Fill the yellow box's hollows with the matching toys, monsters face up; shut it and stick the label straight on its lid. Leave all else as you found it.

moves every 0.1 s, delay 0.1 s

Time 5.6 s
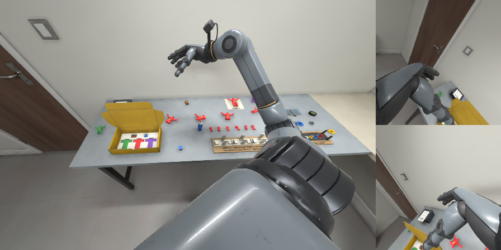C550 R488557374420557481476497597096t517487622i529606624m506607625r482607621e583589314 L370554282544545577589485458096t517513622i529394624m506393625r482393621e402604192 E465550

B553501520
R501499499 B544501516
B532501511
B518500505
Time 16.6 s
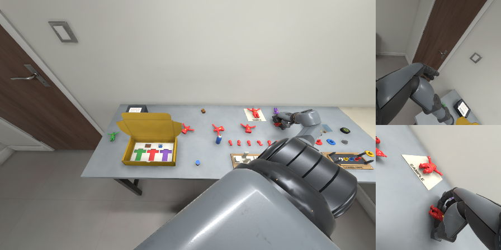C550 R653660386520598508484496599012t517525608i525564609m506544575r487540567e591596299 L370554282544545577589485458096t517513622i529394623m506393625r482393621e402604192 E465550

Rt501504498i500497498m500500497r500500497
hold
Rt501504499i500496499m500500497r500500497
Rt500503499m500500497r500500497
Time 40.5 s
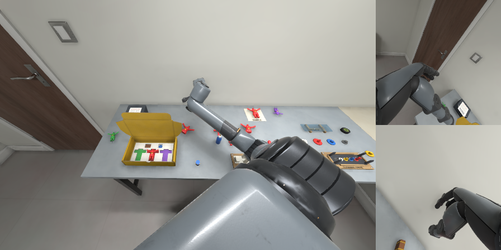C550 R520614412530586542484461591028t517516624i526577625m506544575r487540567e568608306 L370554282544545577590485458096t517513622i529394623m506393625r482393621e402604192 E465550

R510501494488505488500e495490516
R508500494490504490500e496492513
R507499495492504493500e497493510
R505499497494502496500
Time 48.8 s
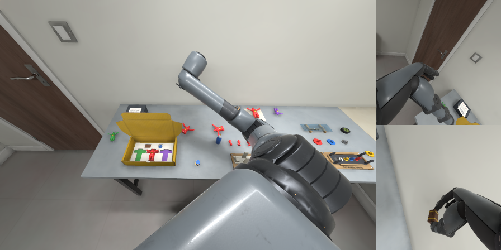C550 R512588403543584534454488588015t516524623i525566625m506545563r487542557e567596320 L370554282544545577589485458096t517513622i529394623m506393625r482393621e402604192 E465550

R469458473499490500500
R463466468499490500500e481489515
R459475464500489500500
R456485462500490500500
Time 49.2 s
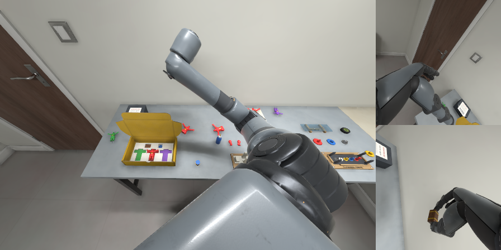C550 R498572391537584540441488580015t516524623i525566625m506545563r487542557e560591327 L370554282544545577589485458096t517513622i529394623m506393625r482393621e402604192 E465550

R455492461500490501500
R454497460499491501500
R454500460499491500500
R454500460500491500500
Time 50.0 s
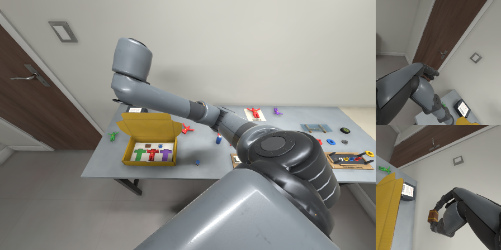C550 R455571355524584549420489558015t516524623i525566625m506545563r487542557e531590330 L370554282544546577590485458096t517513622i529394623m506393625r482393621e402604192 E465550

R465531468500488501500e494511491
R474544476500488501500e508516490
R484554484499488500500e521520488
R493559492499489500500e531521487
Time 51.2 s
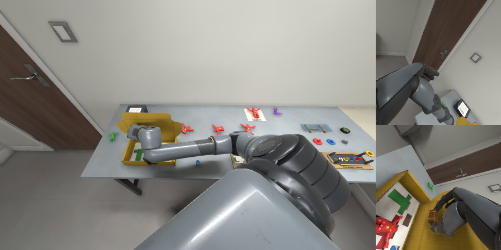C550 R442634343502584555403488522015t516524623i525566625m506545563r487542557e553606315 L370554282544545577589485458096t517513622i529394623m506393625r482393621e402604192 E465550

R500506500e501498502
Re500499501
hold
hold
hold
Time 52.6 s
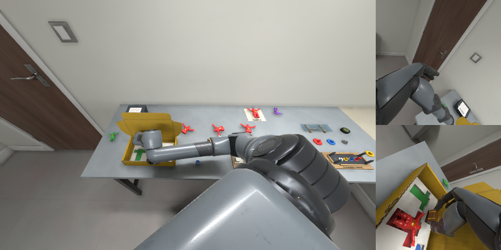C550 R443650342509590542403499522015t516524623i525566625m506545563r487542557e552607314 L370554282544545577589485458096t517513622i529394623m506393625r482393621e402604192 E465550

hold
hold
hold
R499501502501499498500
R498503504502498497500
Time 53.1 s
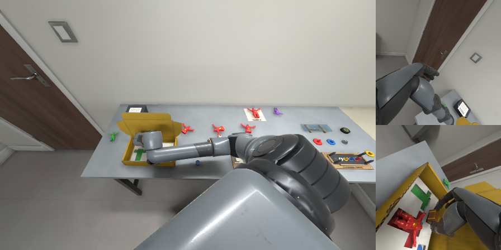C550 R443651343510590543402500522015t516524623i525566625m506545563r487542557e551607314 L370554282544545577589485458096t517513622i529394623m506393625r482393621e402604192 E465550

R497503505
R497503504
R498503504
R499503503
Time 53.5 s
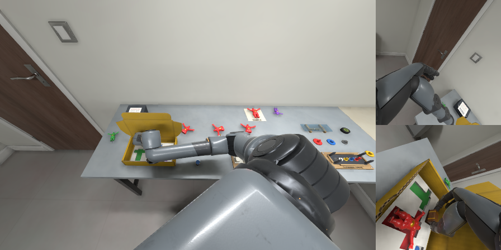C550 R442652345511589544402501521015t516524623i525566625m506545563r487542557e550607315 L370554282544545577589485458096t517513622i529394623m506393625r482393621e402604192 E465550

R500503501503500503500
R502503498507500506500
R503502497508500508500
R503502497507500507500
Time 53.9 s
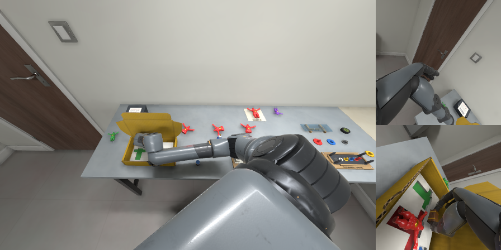C550 R442653345506587550402495521015t516524623i525566625m506545563r487542557e552608313 L370554282544545577589485458096t517513622i529394623m506393625r482393621e402604192 E465550

R502501498505500504500
hold
hold
hold
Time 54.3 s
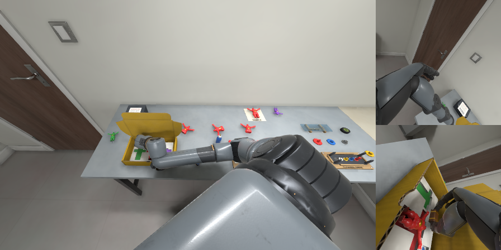C550 R443653344501584555403488520015t516524623i525566625m506545563r487542557e555610310 L370554282544545577589485458096t517513622i529394623m506393625r482393621e402604192 E465550

hold
Rt502509499i499491498r500501500
Rt501503500i500497500
Rt500499500i500501500r500499500
Rt500499500i500501500r500499500
Rt500498500i500502500
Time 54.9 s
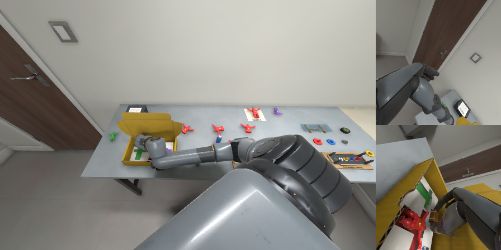C550 R443653344501584554403488520016t516523624i525568625m506545563r486542557e555610310 L370554282544545577589485458096t517513622i529394623m506393625r482393621e402604192 E465550

Rt500498500i500502500
Rt500494500i500506500m500500502r500500502
Rt500495500m500499506r500499505
Rt500497500m500498507r500498506
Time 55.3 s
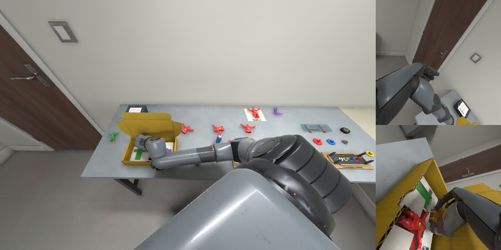C550 R443653344501584554403488520021t516520624i526571625m506545564r487542557e555610310 L370554282544545577589485458096t517513622i529394623m506393625r482393621e402604192 E465550

Rt501499500m500499507r500499506
Rm500500506r500500505
hold
Rr500500502
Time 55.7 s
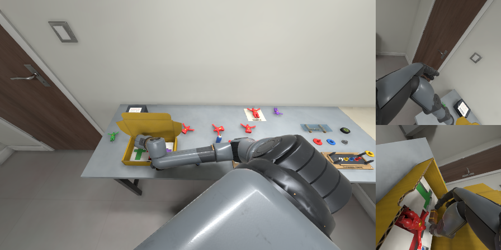C550 R443653345501584555403488520025t516517624i526574625m506543572r487540564e555610310 L370554282544545577589485458096t517513622i529394623m506393625r482393621e402604192 E465550

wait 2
Rt501500500
R500499500
R500493500i500501500
R500484500
R500471500
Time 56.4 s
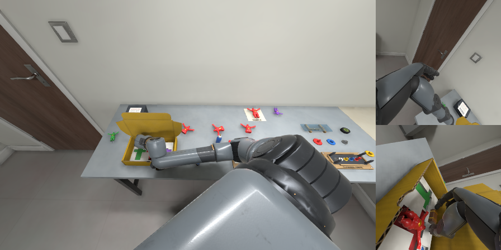C550 R443652344501584554403488520025t517517624i526575625m506544574r487540566e555609310 L370554282544545577589485458096t517513622i529394623m506393625r482393621e402604192 E465550

R501461501500500501500e501489513
R500452501
R500446501500502502500
R500443500500503503500
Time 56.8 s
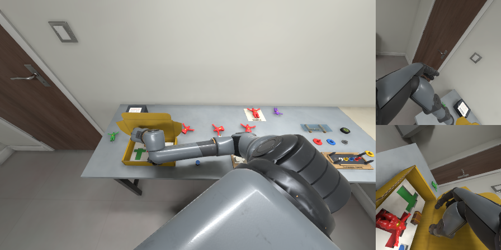C550 R443636345500584555403487520025t517517624i526575625m506544574r487540566e555606315 L370554282544545577589485458096t517513622i529394623m506393625r482393621e402604192 E465550

R500440500500504504500
R501439501500505505500e488489514
R503440503500505505500
R509442510500505505500
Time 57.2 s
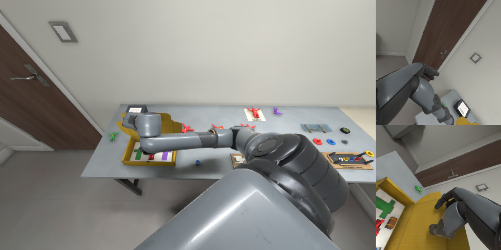C550 R443611345498584554405481525025t517517624i526575625m506544574r487540566e552602320 L370554282544545577589485458096t517513622i529394623m506393625r482393621e402604192 E465550

R516447518500506506500
R525458529500506506500
R533471538500506506500
R538484544500505506500
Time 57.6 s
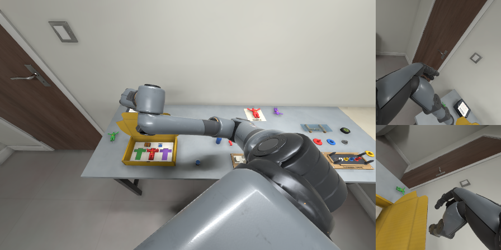C550 R449588352495584555409473533025t517517624i526575625m506544574r487540566e552597324 L370554282544545577589485458096t517513622i529394623m506393625r482393621e402604192 E465550

R540494546500505505500
R541498546500505505500
R541499546500505505500
R540497546501505504500
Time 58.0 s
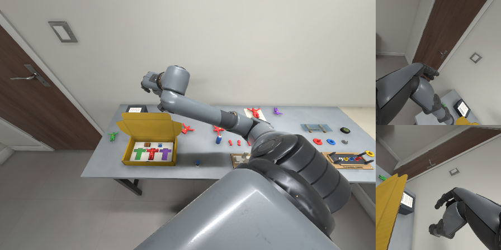C550 R468584374492583555415465540025t517517624i526575625m506544574r487540566e571594319 L370554282544545577589485458096t517513622i529394623m506393625r482393621e402604192 E465550

R539496544501505504500
R534496538500504504500
R526496529500503503500
R514496516
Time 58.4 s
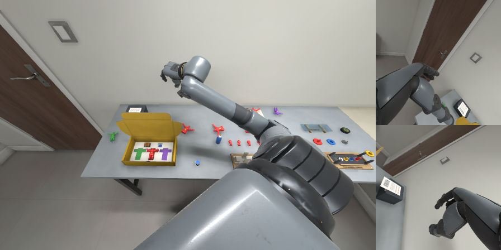C550 R482582390490583555420461545025t517517624i526575625m506544574r487540566e577593316 L370554282544545577589485458096t517513622i529394623m506393625r482393621e402604192 E465550

R504498505
hold
hold
hold
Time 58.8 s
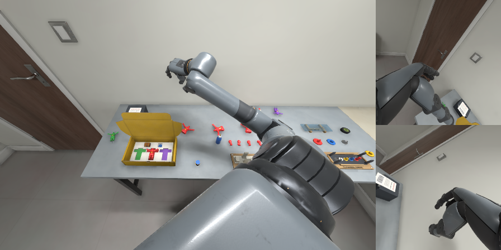C550 R486581394490583556421460546025t517517624i526575625m506544574r487540566e579592316 L370554282544545577589485458096t517513622i529394623m506393625r482393621e402604192 E465550

hold
B499500498
B497500491
B494500480
R502500499 B491500469
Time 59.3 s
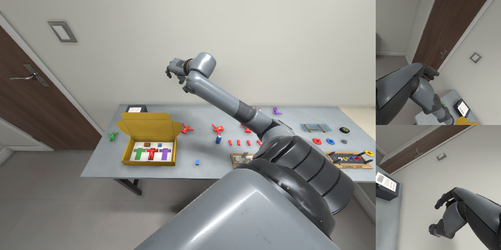C550 R486581394490583556421460546025t517517624i526575625m506544574r487540566e579592316 L370554282544545577589485458096t517513622i529394623m506393625r482393621e402604192 E465550

R503500500 L502499501 B487501459
B484501451
R502499500 L502499500 B482501443
B480501437
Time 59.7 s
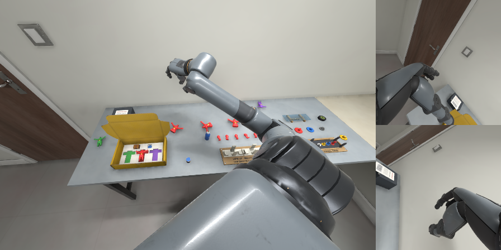C550 R486581394490583556421460546025t517517624i526575625m506544574r487540566e579592316 L370554283544545577589485458096t517513622i529394623m506393625r482393621e402604192 E465550

R501500499 B478502430
L501500500 B476502425
B474502421
R501499499 B473502419
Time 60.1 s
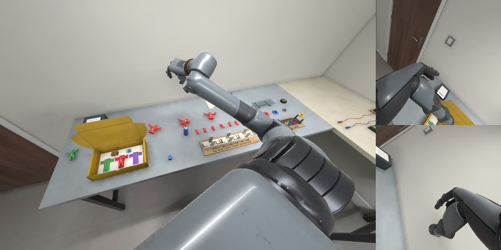C550 R487581394490583556421460546025t517517624i526575625m506544574r487540566e579592315 L370554283544545577589485458096t517513622i529394623m506393625r482393621e402604192 E465550

B473502417
B474502418
R500500500 B474503419
B475502422
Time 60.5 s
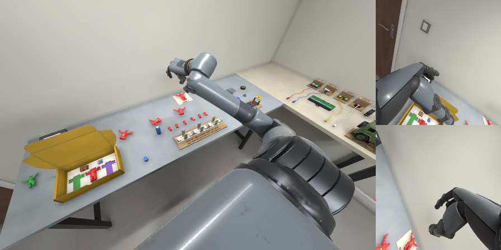C550 R487581394490583556421460546025t517517624i526575625m506544574r487540566e583592312 L370554283544545577589485458096t517513622i529394623m506393625r482393621e402604194 E465550

B476502427
B477502433
R498500499 B479502437
L499500499 B482502445
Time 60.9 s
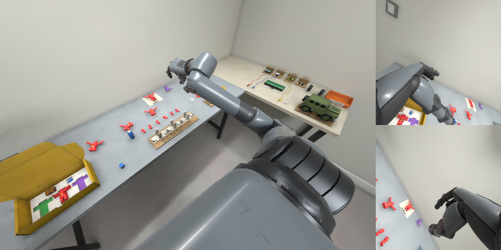C550 R487581394490583556421460546025t517517624i526575625m506544574r487540566e579592315 L370554283544546577589485458096t517513622i529394623m506393625r482393621e402604192 E465550

B485502454
R498500500 B487501463
B490501472
L499500499 B493501481
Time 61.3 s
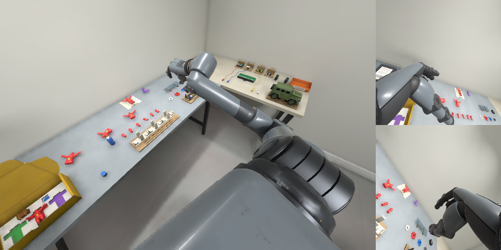C550 R486581394490583556421460546025t517517624i526575625m506544574r487540566e579592315 L370554283544546577589485458096t517513622i529394623m506393625r482393621e402604192 E465550

R498500500 L499500499 B497501490
L498501499 B501501494
L498501500 B508501489
B515501478
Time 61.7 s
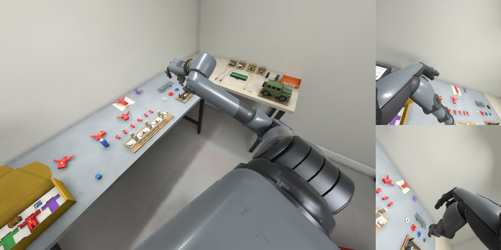C550 R486581394490582556421460545025t517517624i526575625m506544574r487540566e578592316 L370554283544546578590485458096t517513622i529394623m506393625r482393621e402604192 E465550

R500501502 B523500464
L500501504 B530499452
B536499443
R501501502 L501500504 B542498437
